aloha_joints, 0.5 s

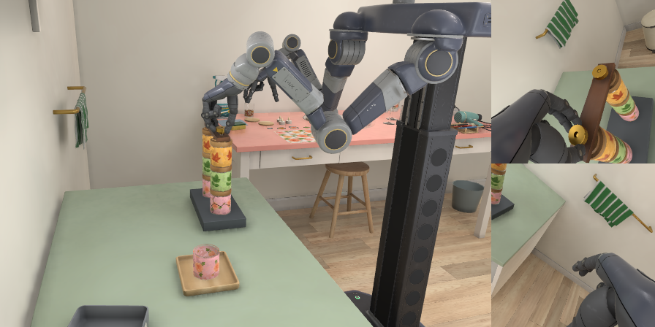R joints 90 33 -31 124 55 -115 -20, 306 -417 1058, 0 0 -100, 100 0 0, 96, tips 15 -12 123, 23 106 124, 6 106 125, -10 40 66, -22 39 60. L joints -18 54 15 80 11 -103 -34, 581 57 1074, 0 0 -100, -71 70 0, 22, tips 13 -28 124, 24 -65 126, 7 -64 125, -10 -40 63, -21 -39 57. Torso joints 643. Base. Camera 838 1118 1344, -28 -91 -32, -96 28 3
[-0.309, 0.935, 0.256, 1.395, 0.185, -1.790, -0.589, 0.23, 0.013, -0.028, 0.124, 0.024, -0.065, 0.126, 0.007, -0.064, 0.125, -0.010, -0.040, 0.063, -0.021, -0.039, 0.057, 1.573, 0.571, -0.534, 2.158, 0.956, -2.012, -0.343, 1.00, 0.015, -0.012, 0.123, 0.023, 0.106, 0.124, 0.006, 0.106, 0.125, -0.010, 0.040, 0.066, -0.022, 0.039, 0.060, 0.643, 0.000, 0.000, 0.000]

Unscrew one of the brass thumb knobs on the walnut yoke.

[-0.516, 0.896, 0.166, 1.457, -0.489, -1.752, 0.378, 0.07, 0.017, -0.040, 0.121, 0.023, -0.059, 0.124, 0.006, -0.060, 0.123, -0.010, -0.041, 0.058, -0.021, -0.039, 0.054, 1.571, 0.571, -0.536, 2.154, 0.953, -2.009, -0.342, 1.00, 0.015, -0.012, 0.123, 0.023, 0.106, 0.124, 0.006, 0.106, 0.125, -0.010, 0.040, 0.066, -0.021, 0.039, 0.060, 0.643, 0.000, 0.000, 0.000]
